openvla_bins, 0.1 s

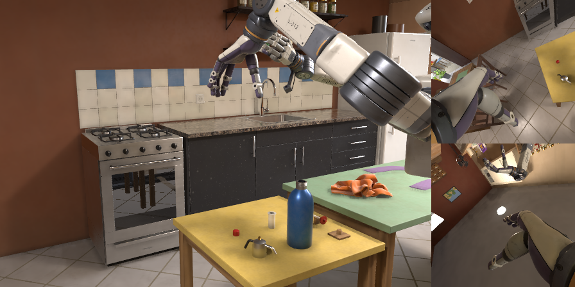R 154 -343 1331, -91 -41 -6, 2 10 -100, 96, tips 15 -12 123, 21 106 124, 4 106 125, -13 107 122, -28 104 102. L 58 -126 939, 1 98 20, 76 12 -64, 96, tips 15 12 123, 21 -106 124, 4 -106 125, -13 -107 122, -28 -104 102. Base. Camera 641, -1 -98 -20

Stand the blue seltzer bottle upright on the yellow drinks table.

126 140 142 90 131 103 255 128 128 128 128 128 128 128 128 128 128 128 128 128 128 128 128 128 128 128 128 128 255 128 128 128 128 128 128 128 128 128 128 128 128 128 128 128 128 128 128
